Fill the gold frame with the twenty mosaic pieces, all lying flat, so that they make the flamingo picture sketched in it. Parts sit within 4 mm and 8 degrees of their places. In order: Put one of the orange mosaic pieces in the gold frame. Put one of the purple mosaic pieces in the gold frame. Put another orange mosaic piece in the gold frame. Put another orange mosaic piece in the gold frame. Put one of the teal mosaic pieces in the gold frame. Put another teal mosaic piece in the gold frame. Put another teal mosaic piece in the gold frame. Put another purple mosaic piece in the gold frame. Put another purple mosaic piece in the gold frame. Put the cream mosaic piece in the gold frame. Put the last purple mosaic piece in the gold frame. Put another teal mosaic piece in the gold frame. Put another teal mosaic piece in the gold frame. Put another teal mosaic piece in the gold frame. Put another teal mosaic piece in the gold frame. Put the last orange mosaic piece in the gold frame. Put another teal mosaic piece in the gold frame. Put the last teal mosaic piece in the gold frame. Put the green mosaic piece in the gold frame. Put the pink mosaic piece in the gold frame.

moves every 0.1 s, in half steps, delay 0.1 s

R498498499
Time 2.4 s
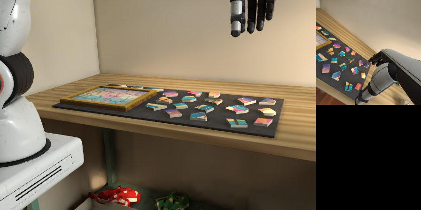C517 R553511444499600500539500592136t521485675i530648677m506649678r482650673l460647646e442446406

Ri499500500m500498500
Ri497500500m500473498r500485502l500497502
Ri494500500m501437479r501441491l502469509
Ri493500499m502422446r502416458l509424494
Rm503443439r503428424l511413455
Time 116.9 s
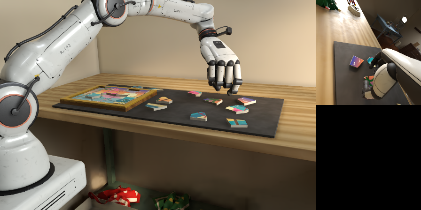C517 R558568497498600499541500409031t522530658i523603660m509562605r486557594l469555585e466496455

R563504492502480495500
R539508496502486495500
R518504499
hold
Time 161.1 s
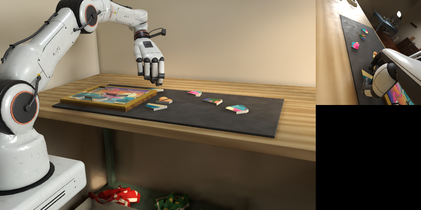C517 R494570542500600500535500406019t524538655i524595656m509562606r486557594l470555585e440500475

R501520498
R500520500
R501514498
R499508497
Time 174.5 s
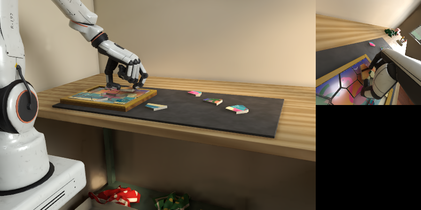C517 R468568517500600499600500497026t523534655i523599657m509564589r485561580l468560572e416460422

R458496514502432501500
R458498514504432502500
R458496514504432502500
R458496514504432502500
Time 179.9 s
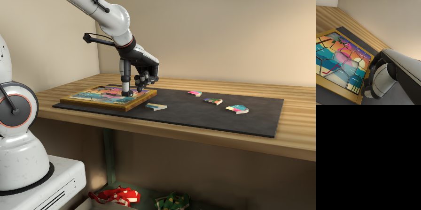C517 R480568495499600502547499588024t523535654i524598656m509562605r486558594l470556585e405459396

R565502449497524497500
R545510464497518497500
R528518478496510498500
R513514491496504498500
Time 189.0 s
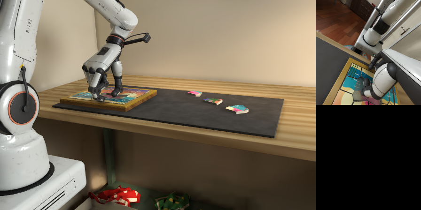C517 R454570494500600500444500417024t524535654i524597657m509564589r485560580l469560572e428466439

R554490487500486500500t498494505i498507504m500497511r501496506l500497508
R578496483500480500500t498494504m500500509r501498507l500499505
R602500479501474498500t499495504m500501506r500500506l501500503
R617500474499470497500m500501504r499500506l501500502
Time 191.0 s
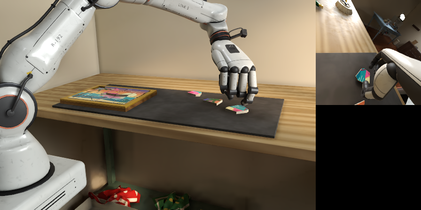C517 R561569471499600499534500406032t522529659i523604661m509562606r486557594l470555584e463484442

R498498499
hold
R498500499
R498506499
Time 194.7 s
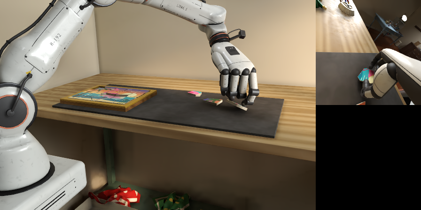C517 R560570471500600500538500407025t523534657i523599658m509562595r486559585l469558577e462483441

R459492512501458498500t501507496i501493496m500501497r500501497l501501498
R449496514501448498500t500496498i500497499m499499512r500498511l501497509
R463496509500462500500t501499499i501496500
Rt501501501i500497502
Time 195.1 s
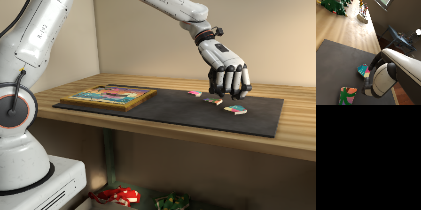C517 R552568474500600500565500424018t524538654i524592656m509561599r486557588l470556580e451473435

Ri501496501m500501503
Rt500506500i500495500
R498498499500500500500t500505500i500494500
Ri500494500
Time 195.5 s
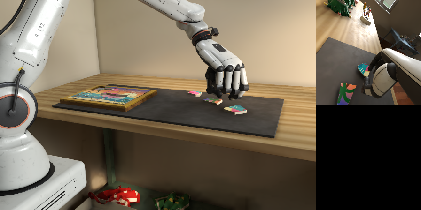C517 R551568475500600500567500425012t524542654i525588657m509562605r486557594l470555585e449471434

Ri501495500
Rt500503500i501494499
Rt500503500i501494499
R501498498500502500500t500497500i499509499
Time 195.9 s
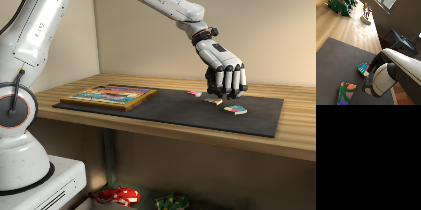C517 R551568475500600500567500426005t524546655i526581657m509562605r486557594l470555585e449471434

R504496495500506500500t500490500i498516500
R510496492500514500500t499484502i497521502
R519498487500526500500t498487504i497514504
R527504484500532500500t498492504i498508504
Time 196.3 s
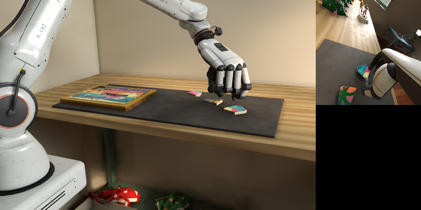C517 R553568474500600500561500420025t524534656i524599658m509562605r486557594l470555585e450473435

R529506485500534500500
R524506487500530500500
R516506490500522500500
R508504493500512500500
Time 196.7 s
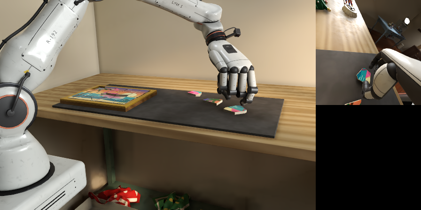C517 R559569471500600500540500408032t522529659i522604661m509562605r486557594l470555585e459479439

hold
hold
hold
hold
R498506499
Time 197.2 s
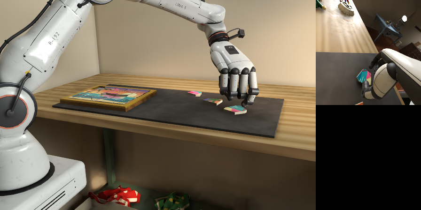C517 R560570470500600500537500407032t522529659i522604661m509562605r486557594l470555585e461481440

R498514499
R496520498
R498520499
R498516499
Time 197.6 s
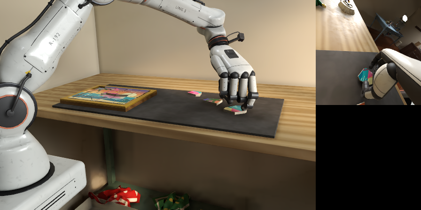C517 R560573470500600500537500407032t522529659i522604661m509562605r486557594l470555585e461482440

R499512497
hold
hold
Rt500501499i501497496
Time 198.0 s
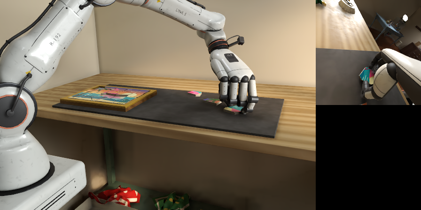C517 R560575470500600500537500407031t522529659i523602659m509562605r486557594l470555585e462482441

Ri501495496
R498498499
Rt500502500i500500501
Rt500505499i500499501m500500497r500500497l500500498
Rt501505499m500500495r500500496l500500497
Ri500498499r500500496l501500496
Rt501503499i500497499m500500496r500500496l501501497
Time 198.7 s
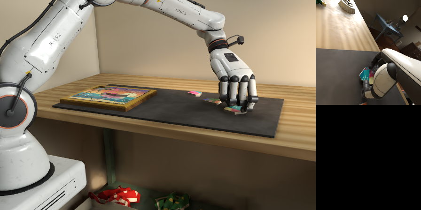C517 R560575470500600500537500407028t522532658i523601658m509562602r486557591l470555582e462482441

Rm500500497r500501497l500501497
Rr500501497
hold
Rm500500499
hold
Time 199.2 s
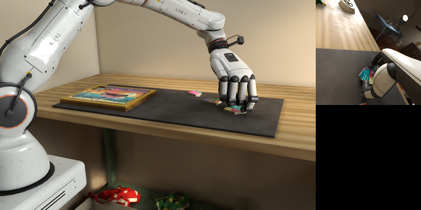C517 R560575470500600500537500407028t523532657i523601658m509562598r486558587l469556579e462482441

R498498499
R498496499
hold
R499494497t500504499i500496499m500500499r499501499l501501499
Ri501496498m500500498r499501498l501501498
R498492499t501505499i501495498m500500497r500501497
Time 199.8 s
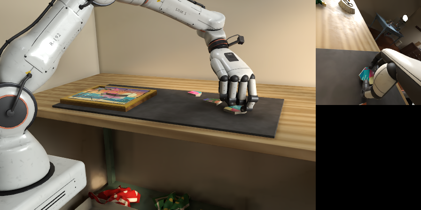C517 R560575470500600500537500407028t523532657i523600658m509562597r486558586l470557578e462482441

R498492499t501506498m500501497r500501497l500501498
R498484499t501507498i501494498m500501497r500501497l500501498
R496476498500498500500m500501497l500501498
R491470500500492500500t500508497i501493497r500501497l500501498
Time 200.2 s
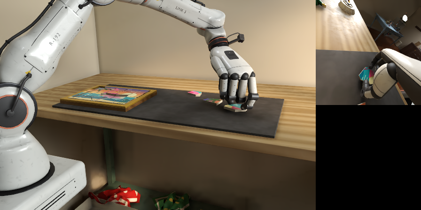C517 R560573470500600500537500407029t523531657i523600658m509563593r486559583l469558575e462482441

R483470503500484500500m500500497l500501498
R470480508500470500500
R457490513501456498500m500501498r499501498l501500499
R443496518501442498500
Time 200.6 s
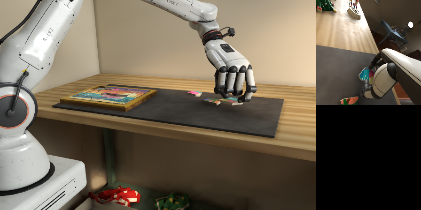C517 R555568472500600500553500415029t523532657i523601657m509563590r486560581l469559573e456477438

R435496521500432500500
R433496522500428500500
R431496521501428498500
R431498521503428499500
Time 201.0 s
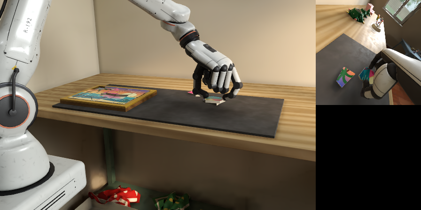C517 R542568476500600499587499451030t523532657i523601657m509564589r485560580l469559573e440466428

R431498521502426501500
R434496520502426501500
R435496521502428501500
R442498517502438501500
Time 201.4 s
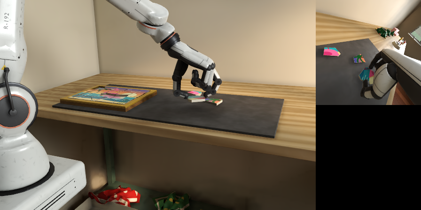C517 R527568481501600499600499505030t523532657i523601657m509564589r485560580l469559573e425460415

R449498516504446502500
R456498515503450503500
R463498514501456503500
R466498511502462501500
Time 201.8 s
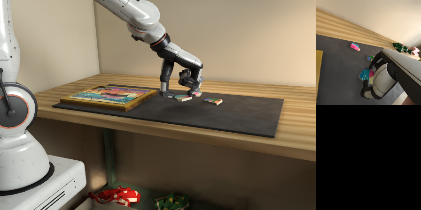C517 R517568485501600499591500541030t523532657i523601657m509564589r485560580l469559573e417458408

R467498509504464502500
R469496510503464503500
R468498512501464503500
R468498512501464503500
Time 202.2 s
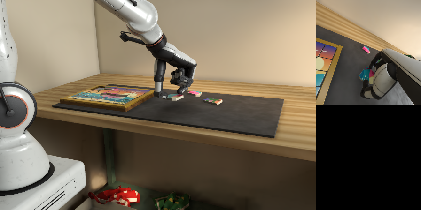C517 R509568487501600499574500567030t523532657i523601657m509564589r485560580l469559573e414458406

R466498511501462503500
R466498513502460501500
R459498517502454501500
R452498518501448503500
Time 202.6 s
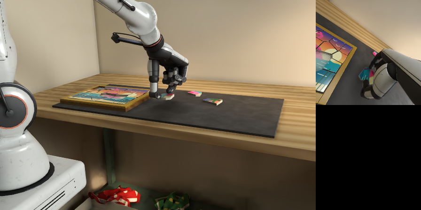C517 R502568490501600499551500586030t523532657i523601657m509564589r485560580l469559573e413458405

R447496520503440503500
R442496522503432503500
R436496524500428504500
R434496525500426504500
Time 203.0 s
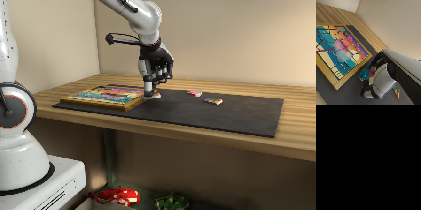C517 R490568494502600499507501600030t523532657i523601657m509564589r485560580l469559573e415458407

R434496525500426504500
R434498525500428504500
R432498524500426504500
R432498524500426504500
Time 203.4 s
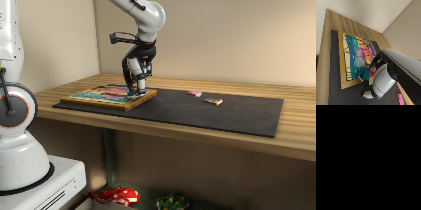C517 R476567500502600500454501589030t523532657i523601657m509564589r485560580l469559573e422459412

R437498522500432504500
R447500520498440504500
R460502515498454504500
R473504510498472504500
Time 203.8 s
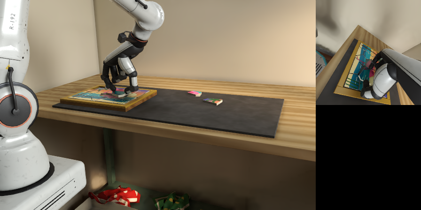C517 R463567504502600500418502557030t523532657i523601657m509564589r485560580l469559573e427461420

R485502504500484504500
hold
hold
hold
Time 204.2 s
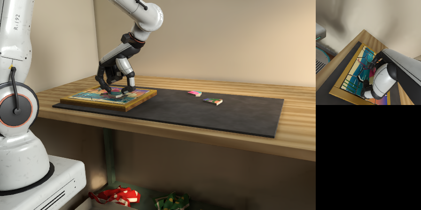C517 R460568505501600500412500548030t523532657i523601657m509564589r485560580l469559573e429462423

hold
R500502500497500501500
R502508501
R502510501
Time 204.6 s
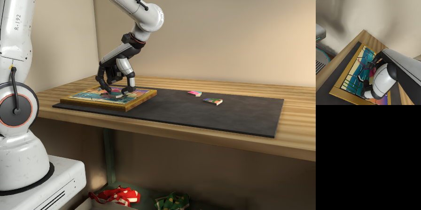C517 R460569505500600499412500548030t523532657i523601657m509564589r485560580l469559573e429462424

R500510500500498500500
R498508499
R501504498t500506499i501494498
R501498498t500502499i500498499l500500499
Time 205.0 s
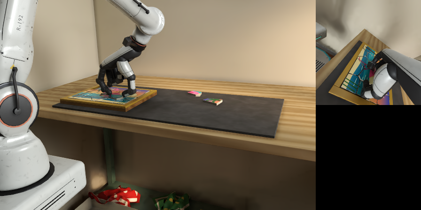C517 R460571506500600499412500547030t523532657i523601657m509564589r485560580l469559573e431462425

R501494498t500499501i500500501l500500501
Rt499499502i499502503l500500501
Rl501500500
Rm500499505r500498503l501499502
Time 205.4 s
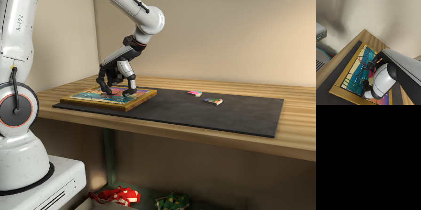C517 R461570505500600499412500547030t523531658i523601658m509564589r485561580l468559573e431462425

Rt500499501i500501501m500499508r501495505l501497507
R498498499t500499500m500499508r500498509l501498505
R498492499m500500508r500499505l502497505
R501486498m500499507r500500503l501498504
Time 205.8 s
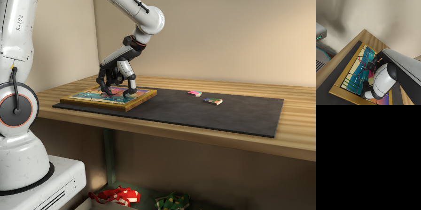C517 R460570505500600499412500547032t522530659i523603661m509563597r486557587l469557578e431462425

R512484497500502500500m500499507r500500503l501498504
R528486495r500500503
R556492493500504500500r500500503l501500502
R583496492500508500500r500500503l500501502
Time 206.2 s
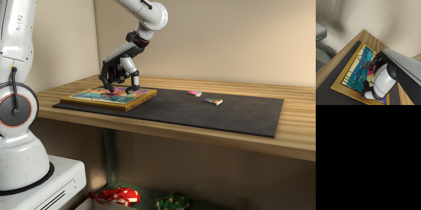C517 R465567505500600499412500548032t522529659i523603661m509562605r486557590l470555583e431462425

R611500489500510500500r500500503
R625500487500510500500
R632500486500510500500
R634500486501510498500
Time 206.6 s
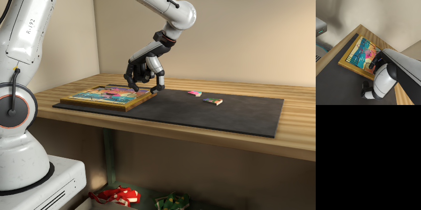C517 R489567503499600499416499554032t522529659i523603661m509562605r486557594l469555585e442467429

R634500486499510497500
R635500485500510496500
R632500486500512496500
R629500487500512496500
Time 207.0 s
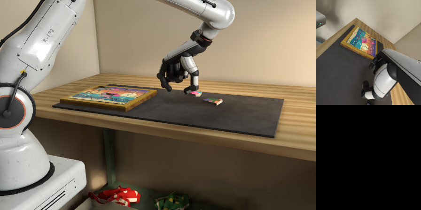C517 R519567499499600500421499561032t522529659i523603661m509562605r486557594l469555585e460477433

R615500489499510497500
R595500490499508497500
R564506494
R538512498502502496500
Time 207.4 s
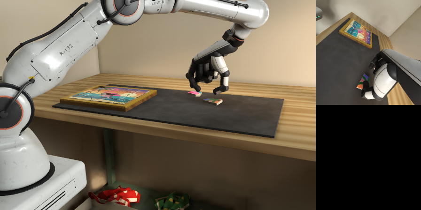C517 R542568497498600499425499566032t522529659i523603661m509562605r486557594l469555585e477494435

R518510499
hold
hold
hold
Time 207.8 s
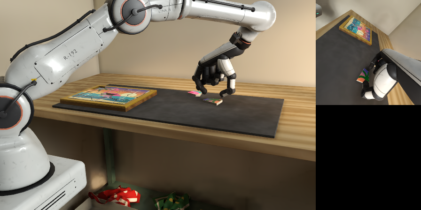C517 R546570497499600500426500567032t522529659i523603661m509562605r486557594l469555585e481499436

hold
hold
R496504500
R496514500
R497520501
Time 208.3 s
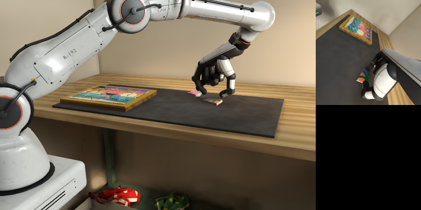C517 R545571497500600500426500567032t522529659i523603661m509562605r486557594l469555585e480499436

R498522499
R498516499
R498510499
hold
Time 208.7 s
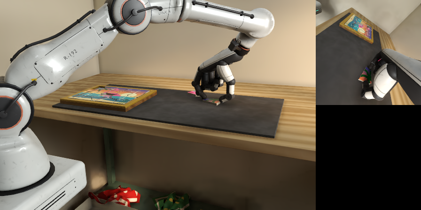C517 R546575497500600500425500567032t522529659i523603661m509562605r486557594l469555585e481499436

hold
Ri501498496
Ri501496496
Ri501496497
Ri500496499
Ri500495500
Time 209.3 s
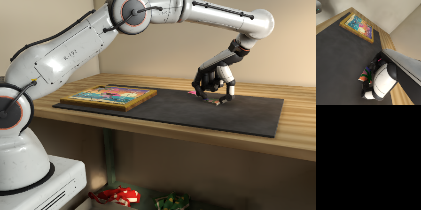C517 R546575497500600500426500567030t522529659i524600657m509562605r486557594l469555585e481499436

Rt500504499i500497499m500500499r500500499
Rt501506498i501497498m500500496r500501497l501501497
Rt501507497i501496498m500499495r500500496
Rt502506496m500500495r500500496l501501496
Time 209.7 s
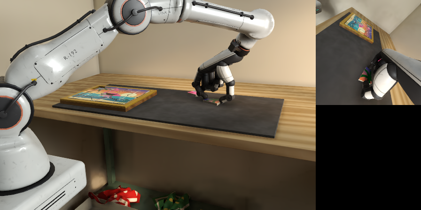C517 R546575497500600500426500567029t522530658i524598657m509562603r486557592l470556583e481499436

R496500498t501505497m500500496r500501496l500500497
Ri501494498l500500497
Rt501506498m500500497r500501497l500501497
Rt501507498i501493498m500501497r500501497l500501497
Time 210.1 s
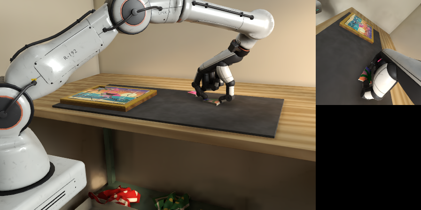C517 R545576497500600500426500567029t523530656i524598657m509562598r486558587l470557579e481499436

hold
R498496499t500508498i501492497m500501497r499501497l500501498
Rt500509498i501491497m500500496r499501497l500501498
R498494499
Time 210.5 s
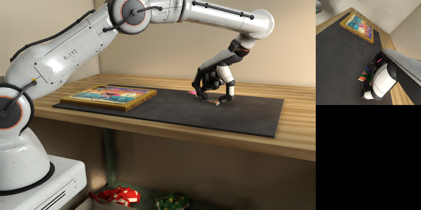C517 R545575497500600500426500567029t523530656i524598657m509563594r486559584l469558576e481499436

R498492499t501510498i502490497m500501497r500501497l501501498
R498490499
R498484499m500501498r500502498l500501498
R496474500
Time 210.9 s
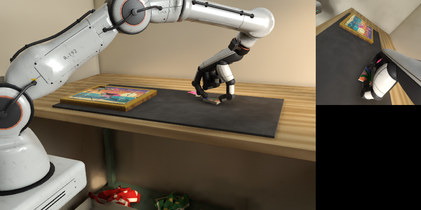C517 R545574497500600500426500567030t523530657i524598657m509564591r486560581l469559574e481499436

R485468504501504498500
R471468511500508500500
R447478520500516500500
R425490529500522500500
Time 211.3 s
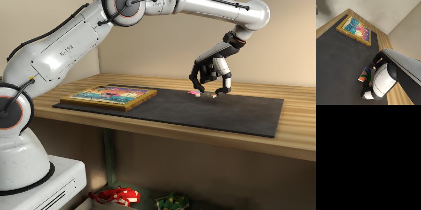C517 R541569499500600500429500570030t523530657i524598657m509564590r486561580l468560573e477494435

R404496537500528500500
R392498543500532500500
R382496547501534498500
R374496550503536499500
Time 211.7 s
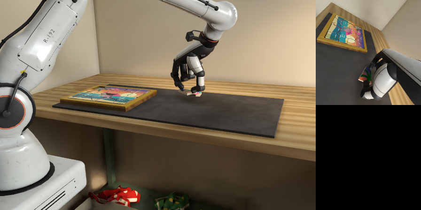C517 R521568508500600498445501584030t523530657i524598657m509564590r486561580l468560573e461478433

R371496551503538499500
R371496551503538499500
R371496551503538499500
R371498551502538501500
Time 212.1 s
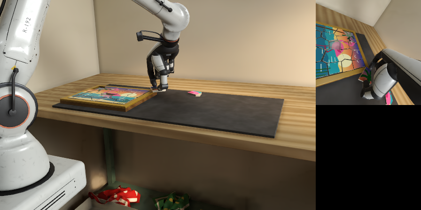C517 R494568519500600498471502596030t523530657i524598657m509564590r486561580l468560573e439465427

R375496548504536502500
R384496546504534500500
R396494540503530499500
R414494535503524499500i502490496m500500499r500500499
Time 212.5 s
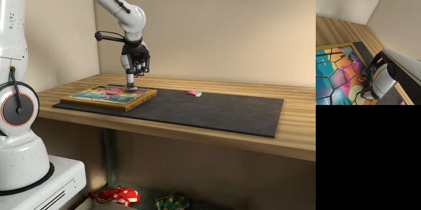C517 R468568530500600499498501600030t523530657i524598657m509564590r486561580l468560573e423460420

R427494530502520501500
R436496525502518501500
R436498524502518501500
R436498525502520501500
